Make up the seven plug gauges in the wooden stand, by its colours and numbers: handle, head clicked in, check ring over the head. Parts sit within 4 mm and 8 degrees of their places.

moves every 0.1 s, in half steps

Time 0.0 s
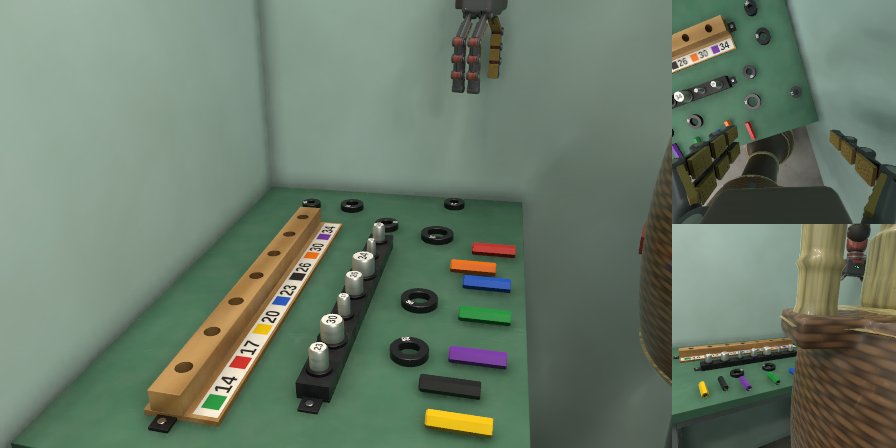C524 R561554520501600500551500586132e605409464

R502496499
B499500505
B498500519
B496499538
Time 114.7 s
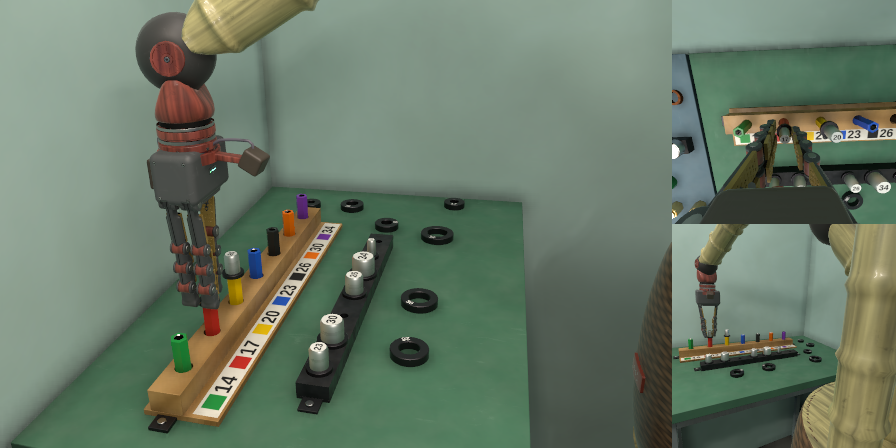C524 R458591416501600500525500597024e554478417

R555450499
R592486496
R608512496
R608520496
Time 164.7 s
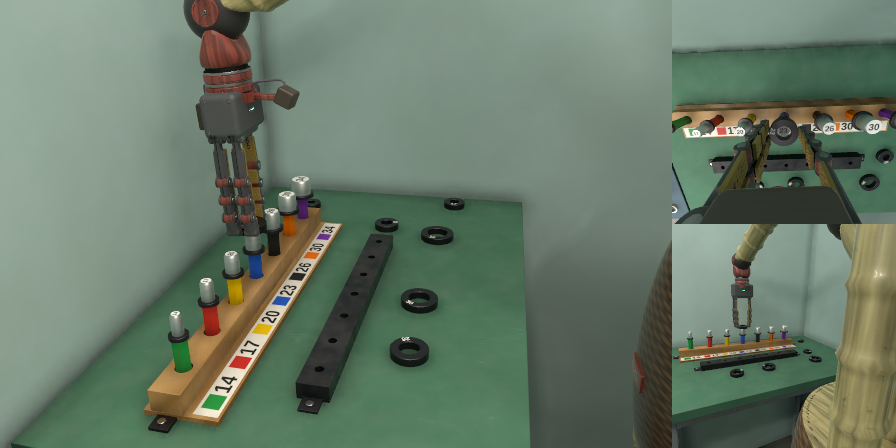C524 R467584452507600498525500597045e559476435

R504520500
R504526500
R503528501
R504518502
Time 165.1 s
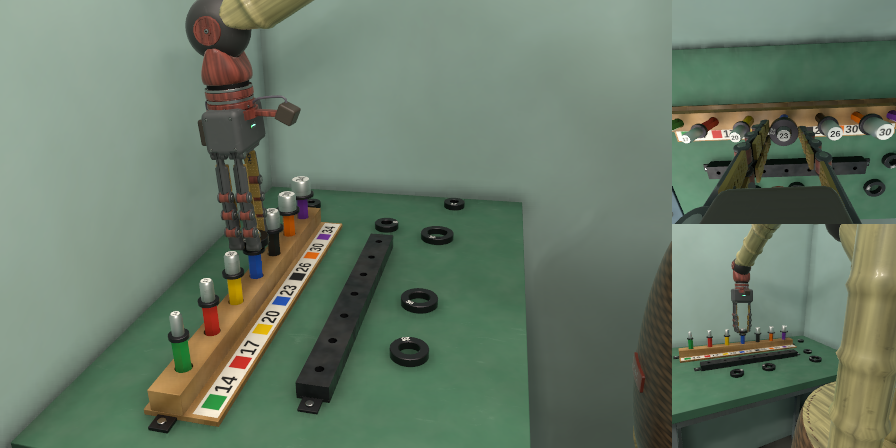C524 R467590452507600498525500597045e557478435

hold
hold
hold
R503498501500500500510
R503498501500500500508
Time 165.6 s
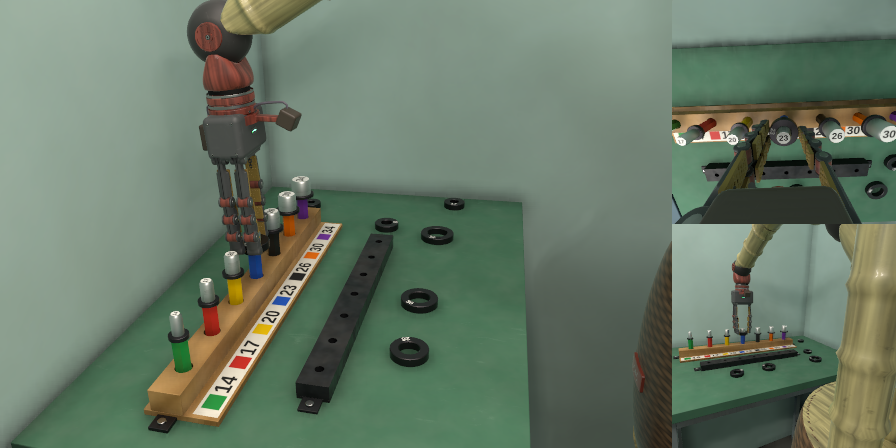C524 R467591452507600498525500597045e557478435

hold
hold
hold
hold
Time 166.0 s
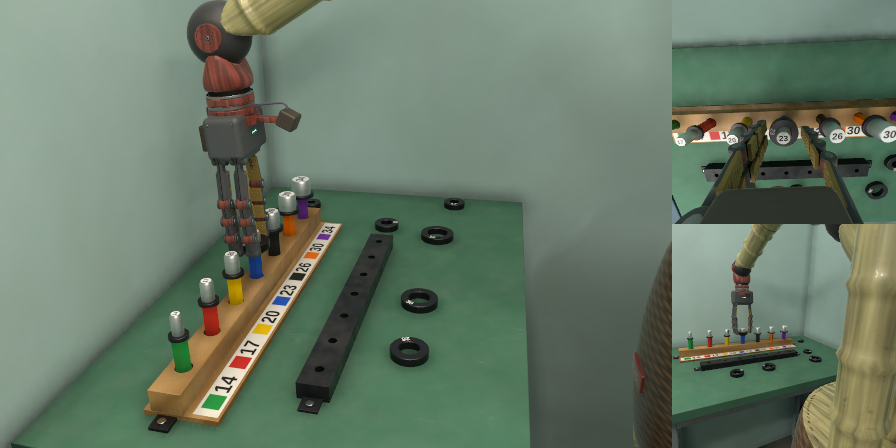C524 R467591452507600498525500597054e557479435

hold
hold
R504464502
R509436511500500500504
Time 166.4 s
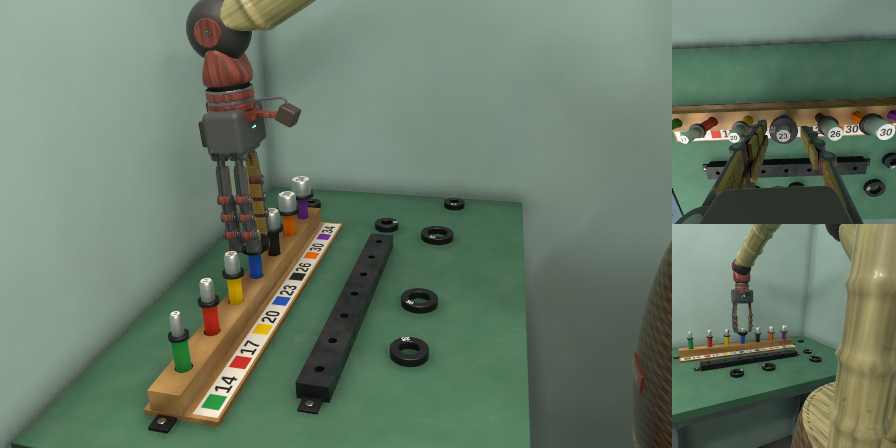C524 R467587452507600498525500597054e557478435

R530434536501500502500
R556464562499500503500
R570494580499500503500
R572514583
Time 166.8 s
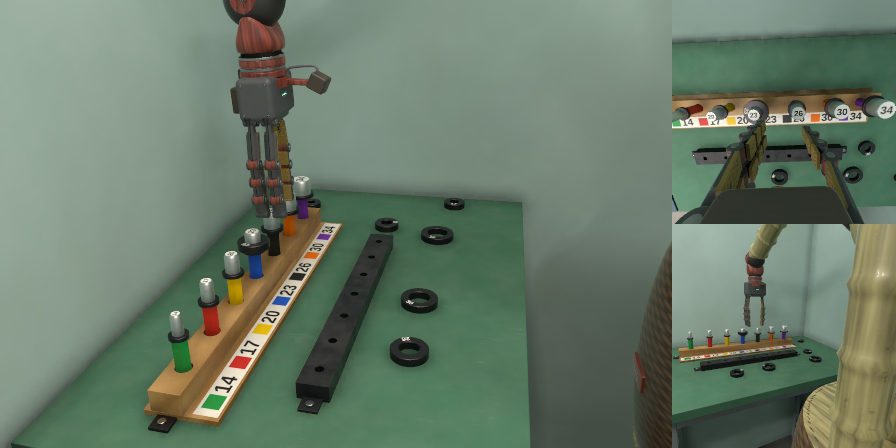C524 R478582465505600498525500597058e566469439

R571526581501500502500
R570528580
R572524579502500503500
R572524579
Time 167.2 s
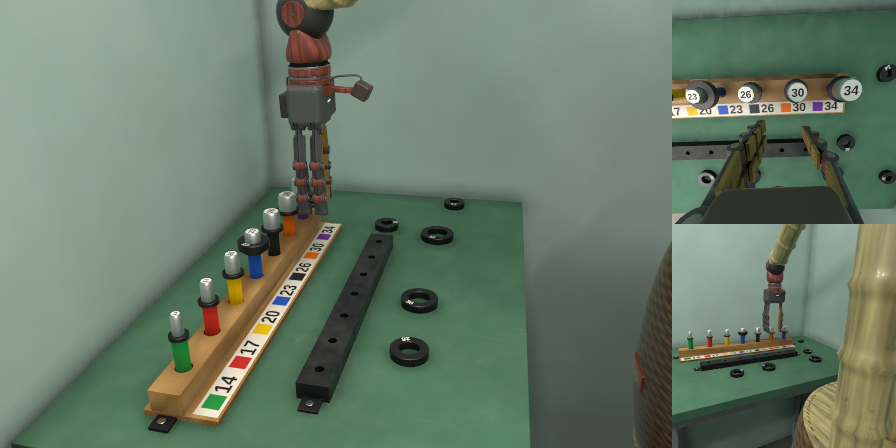C524 R492588481503600499525501597058e573466447

R573524580
R573526580501500502500
R570526580502500503500
R571526577
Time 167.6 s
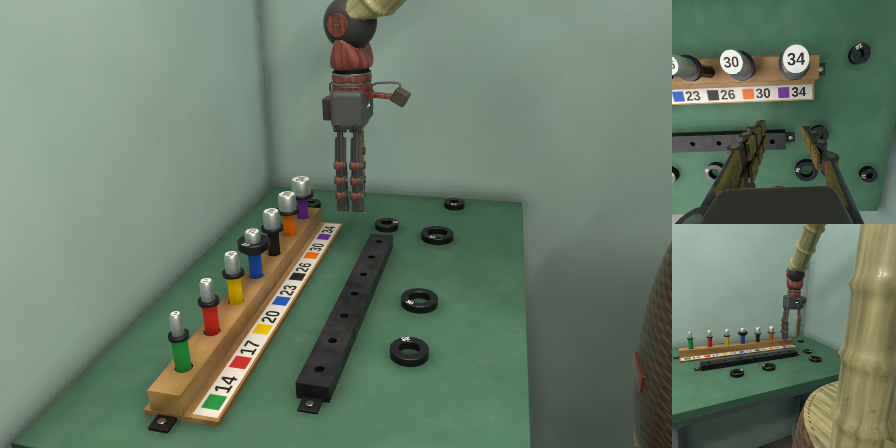C524 R507594498501600499525501597058e580465454

R571528577503500501500
R566530573503500501500
R552532556
R533532534503500501500
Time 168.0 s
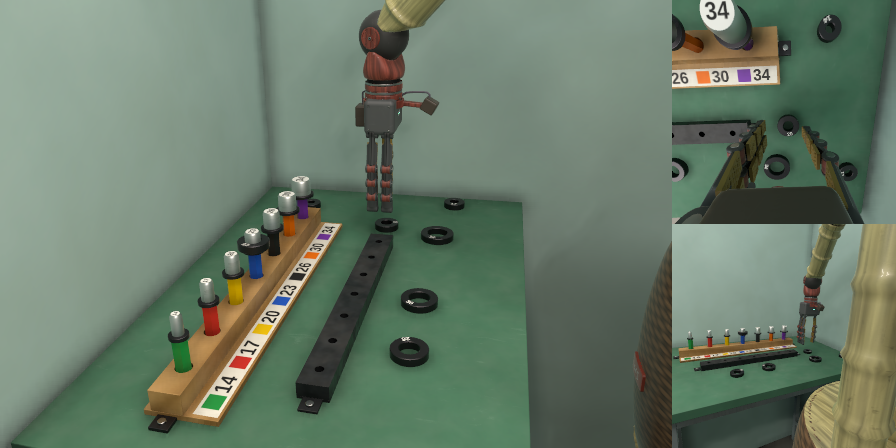C524 R519601512500600499525501597058e584466462

R515522514
hold
hold
R502496496
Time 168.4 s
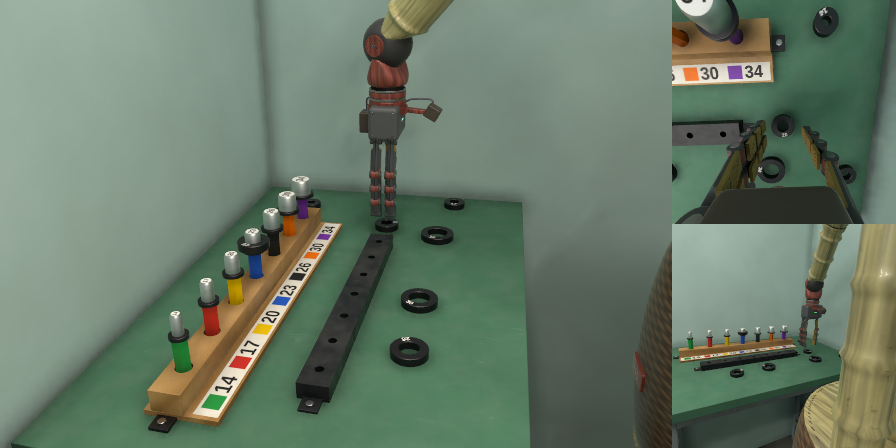C524 R520603513500600500525500597058e584467464

hold
hold
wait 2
R500496496
R499496494
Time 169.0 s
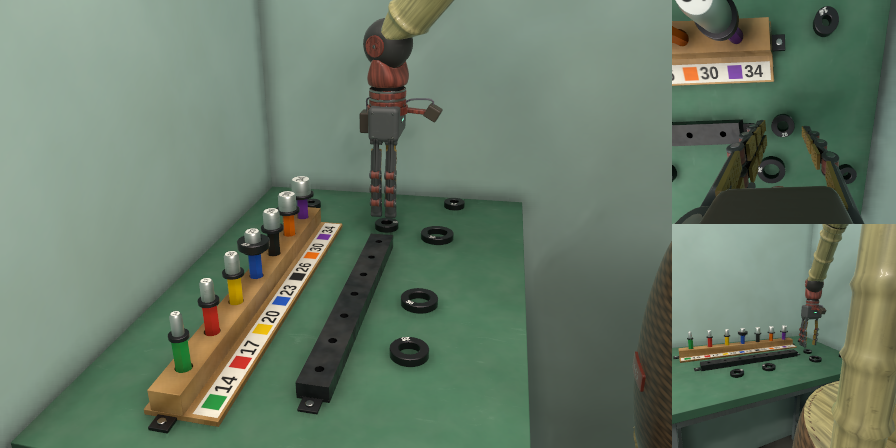C524 R520603513500600500525500597058e584467464

hold
hold
hold
R502516496
R502534495499502503479
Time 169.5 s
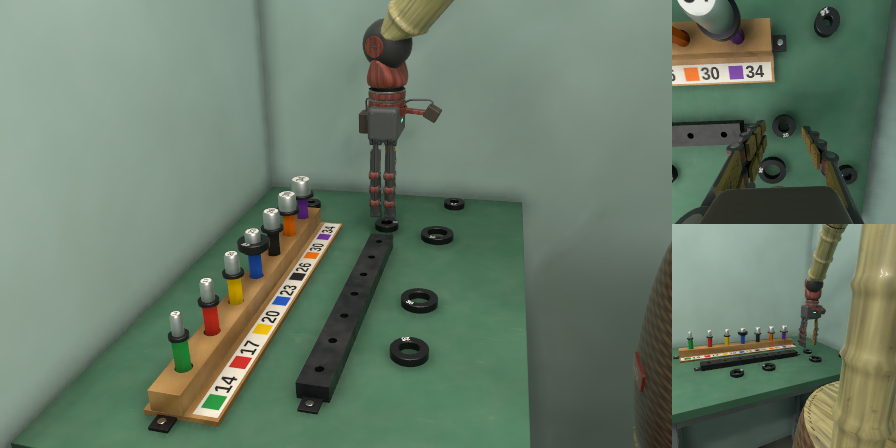C524 R519604512500600500525500597058e584468464

R502542495
R499532498
R502518499
hold
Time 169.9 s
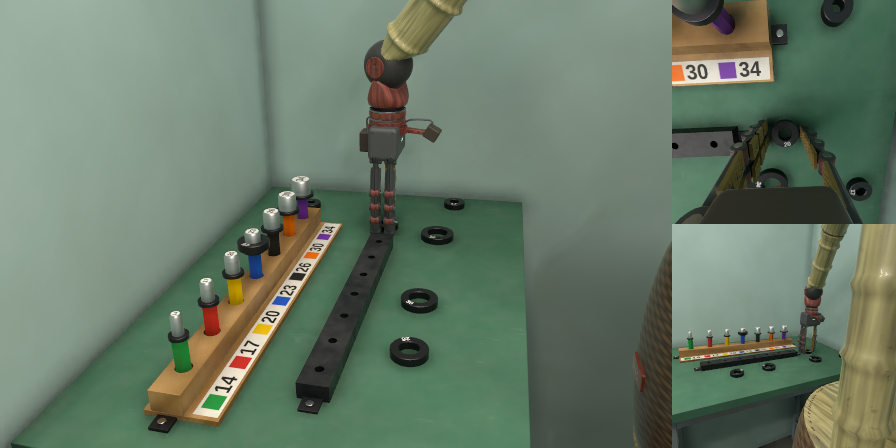C524 R519612512499600499526501597048e581472466

hold
R501496497
hold
R501496497500500500493
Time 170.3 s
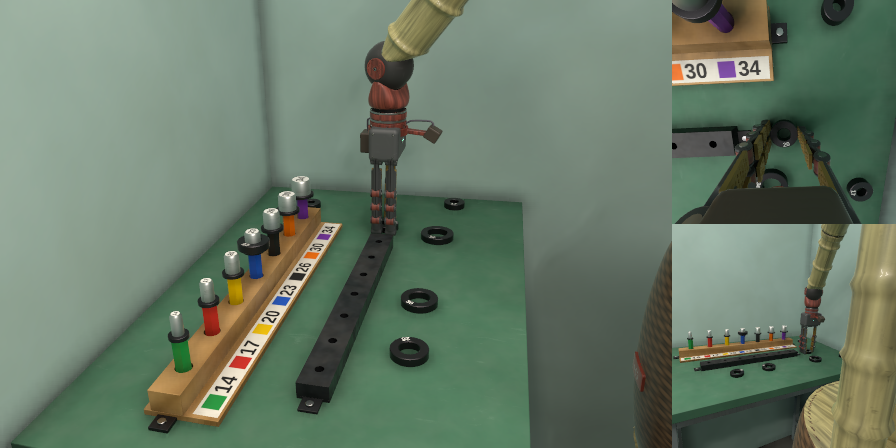C524 R519612512499600500526501597043e581472466

R501496497500500500504
hold
hold
R491470484
R479444466
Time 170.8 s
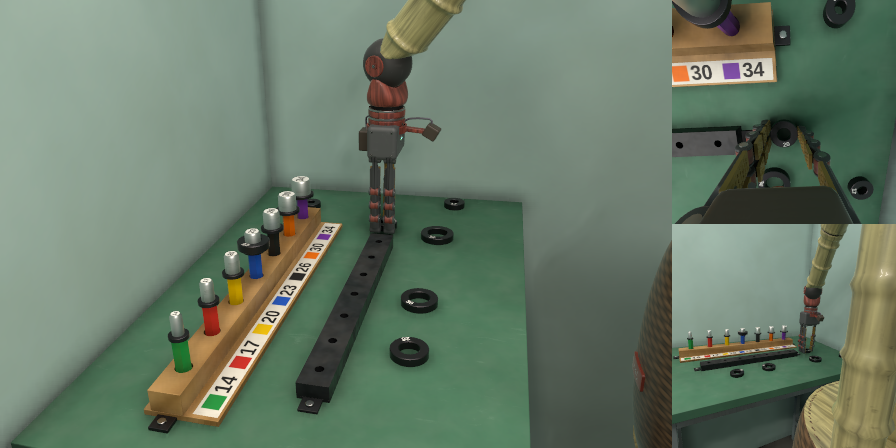C524 R518609510499600500526501597043e582471465

R460434442
R447444422
R437454414
R435458413
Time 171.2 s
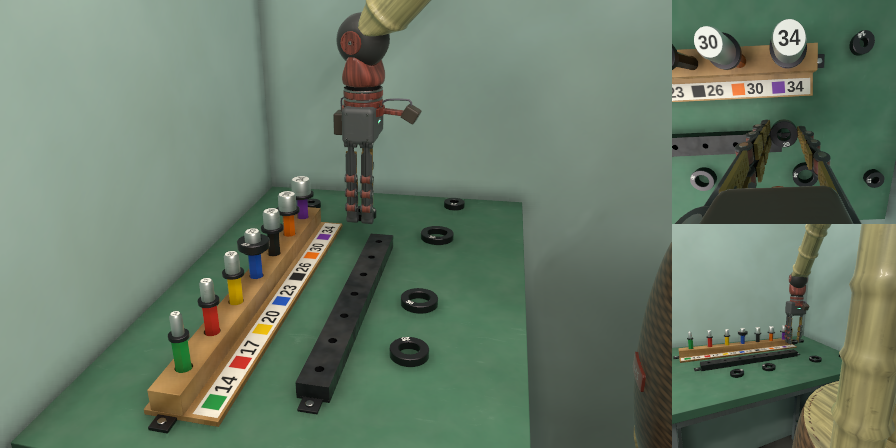C524 R507599495500600500526500597043e580466455

R438460411
R438458411
R439458413
R437458414
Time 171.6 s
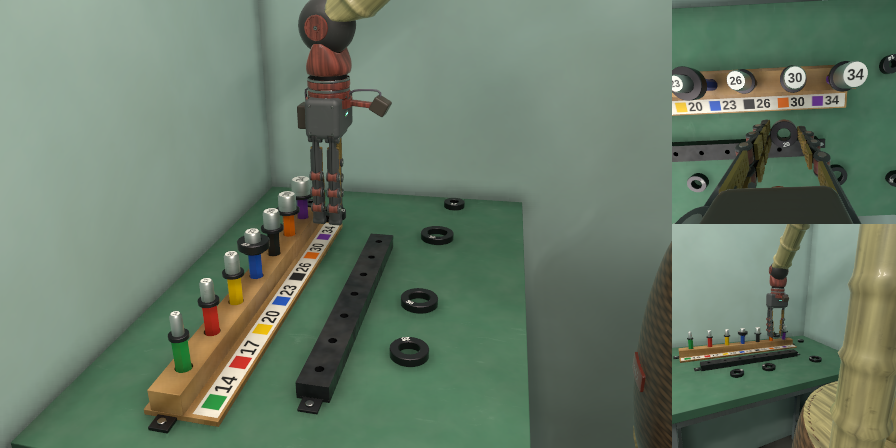C524 R494591477500600500526500597043e577464446

R437460414
R437460414
R439462413
R439458413498498501500
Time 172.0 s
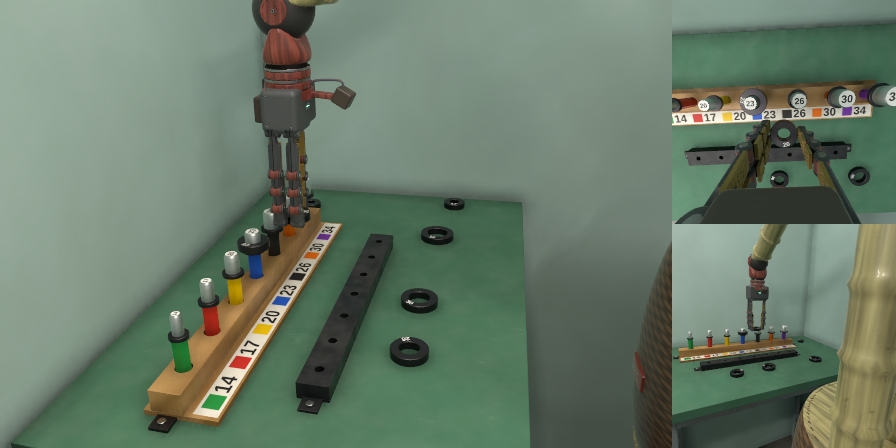C524 R480583459500600500526500597043e572465437

R437458414
R440462414
R438466415
R443478420
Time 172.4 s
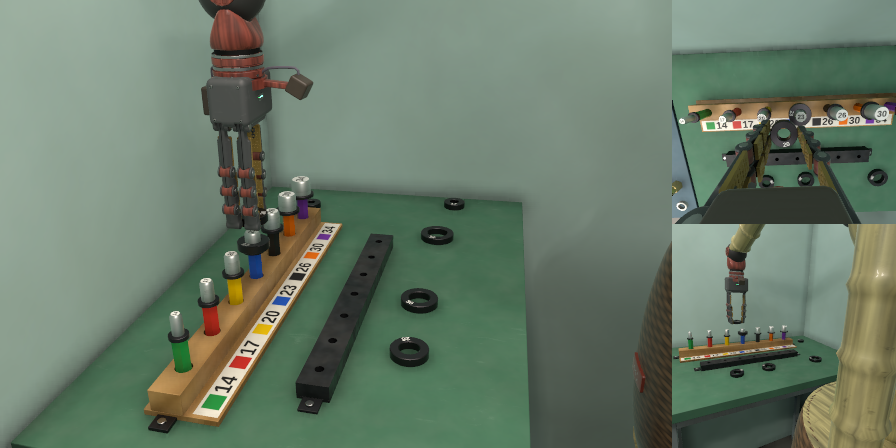C524 R467577441500600500525500597043e566468429

R458502441
R476524465
R490524487
R501512497
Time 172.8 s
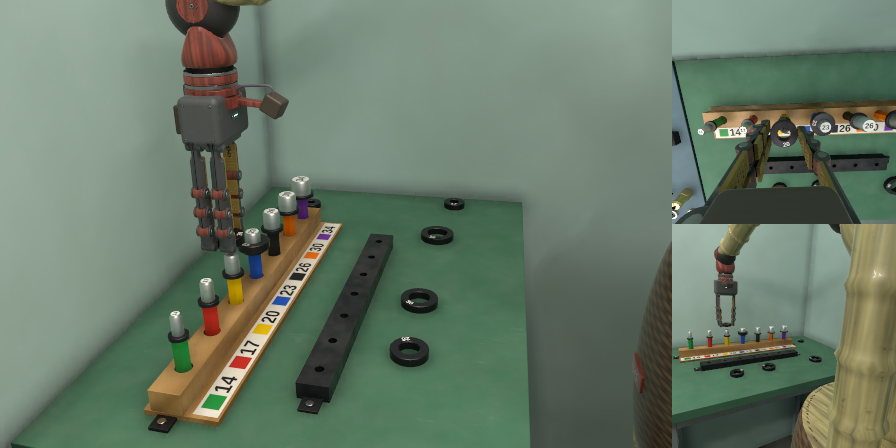C524 R462581434500600500525500597043e560473426

R504500502
R505498502
hold
hold
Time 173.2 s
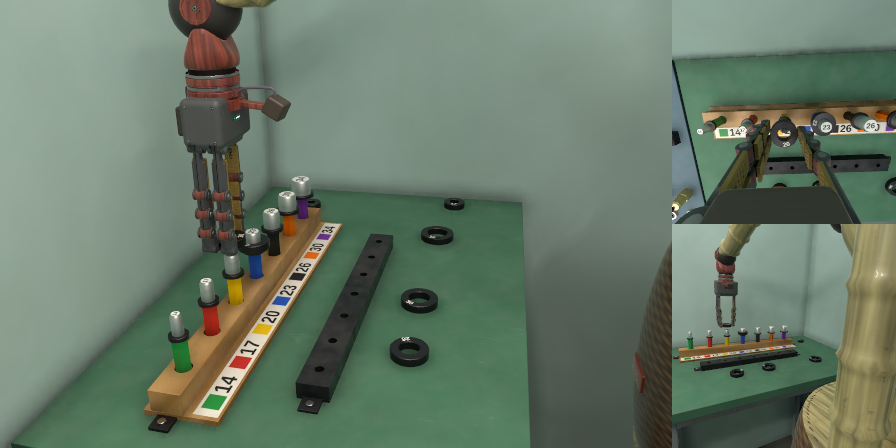C524 R462581434500600500525500597043e560473426

hold
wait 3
R503496505
R504496507
R505496504
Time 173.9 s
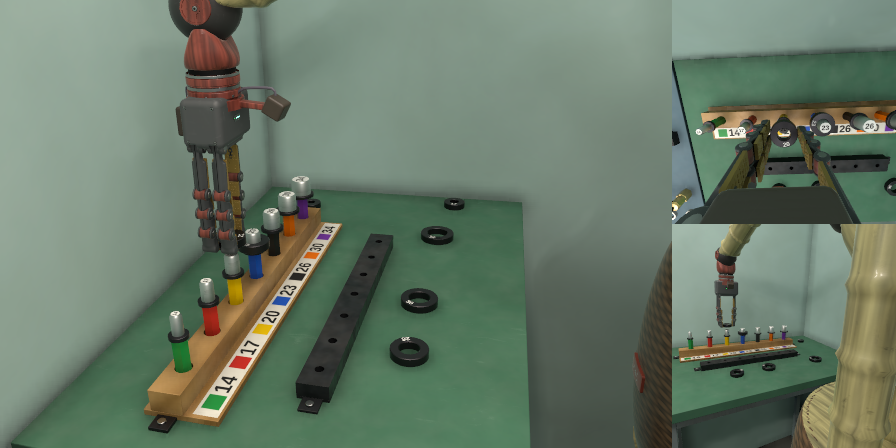C524 R462581434500600500525500597043e560473426

hold
hold
R502506499502500499500
R501518497501500497500
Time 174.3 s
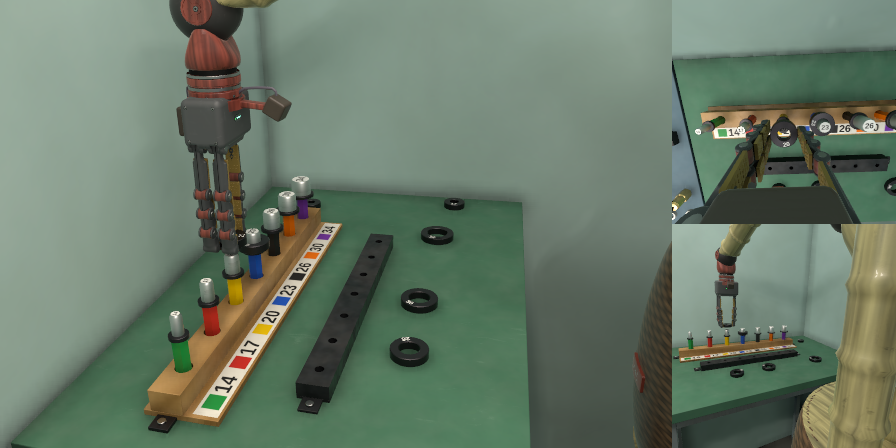C524 R462582434500600500525500597043e560473426

R501528497
R500528500
R504528502
R504528502
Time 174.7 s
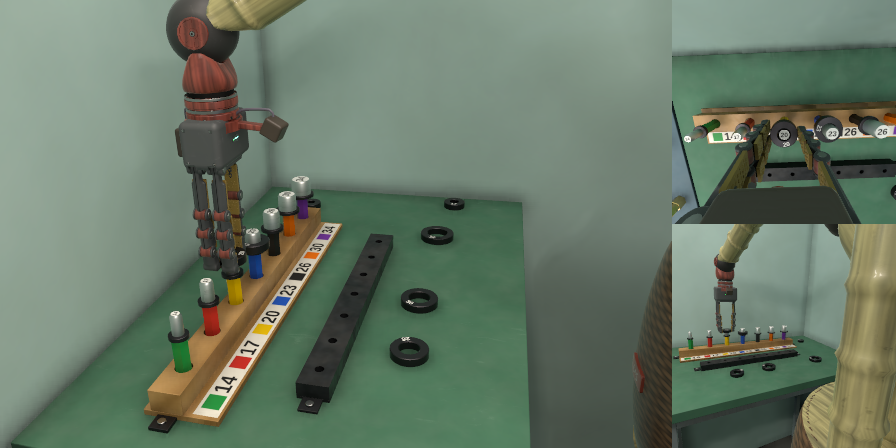C524 R462589434501600500525499597043e558476426

R504520502
R503506501
hold
hold
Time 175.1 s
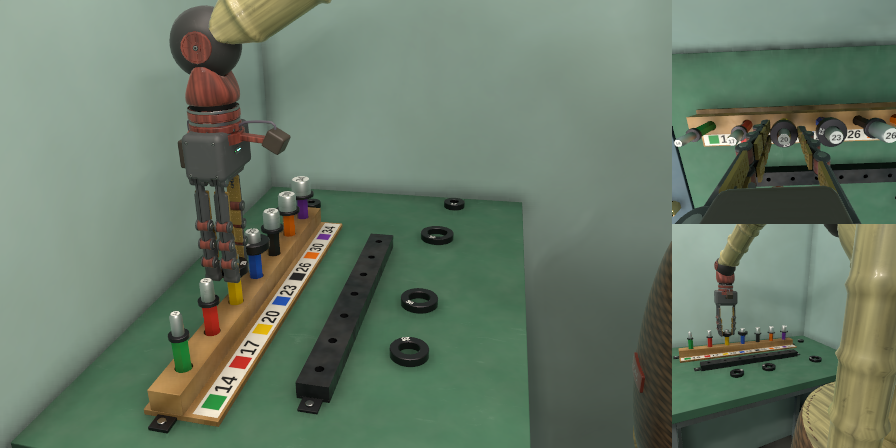C524 R462592434501600500525500597043e557477426

R503496501
hold
R503496501500500500510
R503496501500500500507e489504501
Re488506500
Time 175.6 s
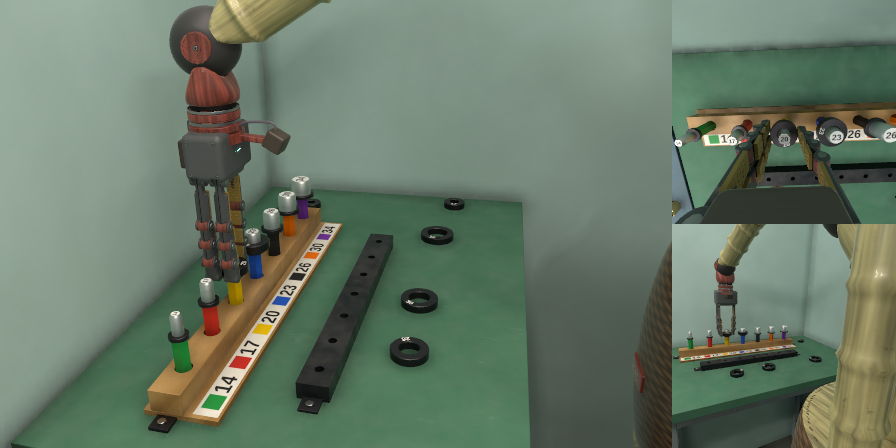C524 R462592434501600500525499597043e557477426

hold
hold
hold
hold
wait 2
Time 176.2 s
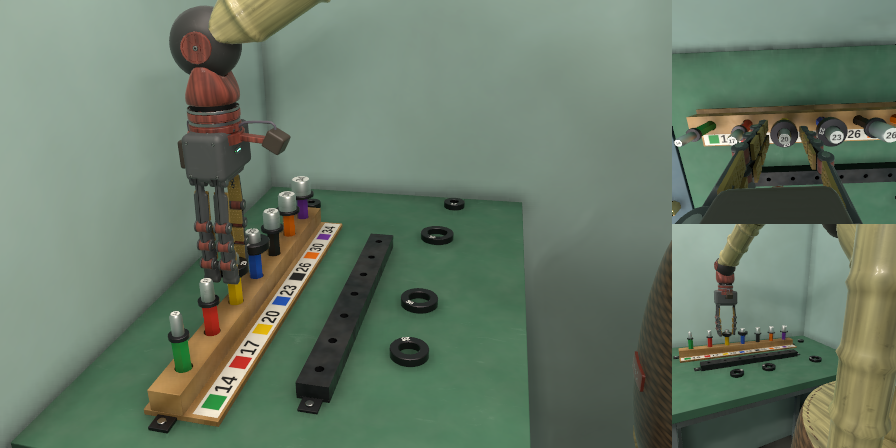C524 R462592434501600500525499597050e557477426

R511466503
R528442505500500500518
R563452510
R598492516
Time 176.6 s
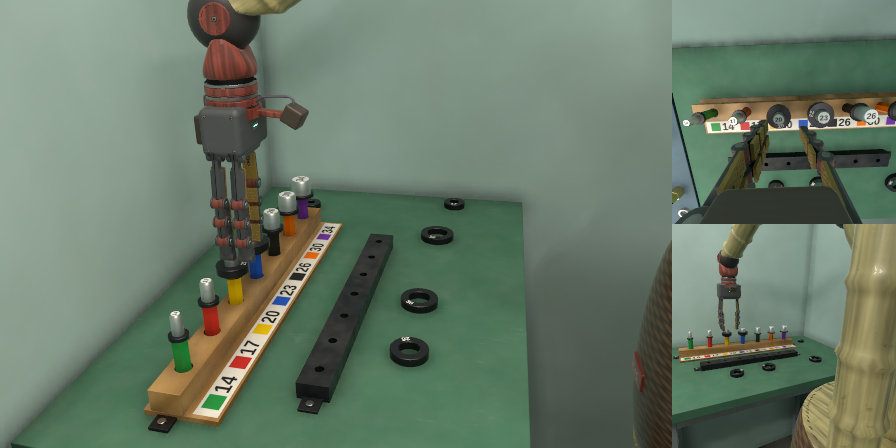C524 R471584435501600501525499597051e563469426

R614518518
R614526518
R614530518500500500500
R613528517
